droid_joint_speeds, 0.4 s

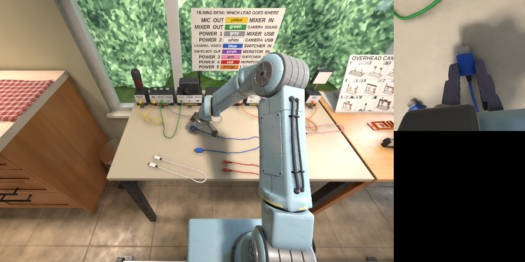R joints 5 48 27 104 3 19 -67, 592 202 831, 17 41 -89, 92 -40 -1, 20. Torso joints 484. Base. Head 0 49. Camera 18 185 1469, 66 0 -75, 0 -100 0

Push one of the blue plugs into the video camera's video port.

[-0.51, -0.22, -0.65, -0.22, 0.33, -0.01, 0.91, 1.00, 0.000, 0.000, 0.000, 0.000, 0.00, 0.00]
